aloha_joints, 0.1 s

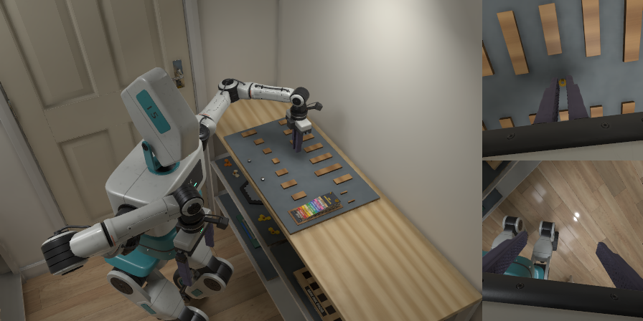R joints -10 134 46 119 -38 91 -128, 297 -224 249, 0 0 -100, 0 -100 0, 128. L joints 73 94 -65 98 92 -97 51, 347 552 59, 0 0 -100, 74 -68 0, 14. Torso joints 244. Base. Camera 726 -838 1308, -31 67 -68, 92 39 -3
[1.271, 1.645, -1.138, 1.706, 1.610, -1.697, 0.897, 0.11, -0.175, 2.342, 0.808, 2.076, -0.661, 1.580, -2.234, 1.00, 0.244, 0.000, 0.000, 0.000]

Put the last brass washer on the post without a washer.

[1.297, 1.537, -1.087, 1.696, 1.588, -1.782, 0.988, 0.08, -0.175, 2.342, 0.808, 2.075, -0.661, 1.580, -2.234, 1.00, 0.244, 0.000, 0.000, 0.000]
